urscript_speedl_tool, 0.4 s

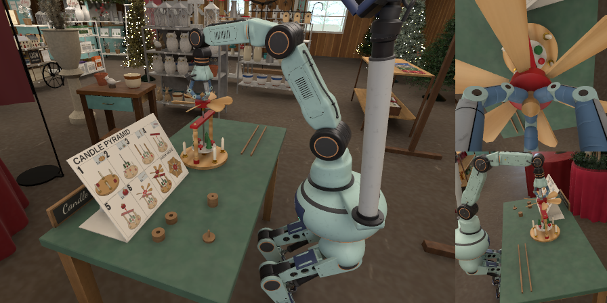R -103 327 1096, 0 100 2, -46 -1 89, 11, tips 0 -13 131, 11 6 131, -12 7 131. Base. Camera 624, 1 47 88, 100 -2 0

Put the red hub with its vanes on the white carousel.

speedl(in_tool([0.000, 0.000, 0.026, 0.00, 0.00, 0.02]), a=5)
rq_move(255)
set_thumb([0.000, -0.025, 0.023])
set_index([0.040, 0.018, 0.042])
set_middle([-0.042, 0.020, 0.045])
set_base([0.000, 0.000, 0.000])
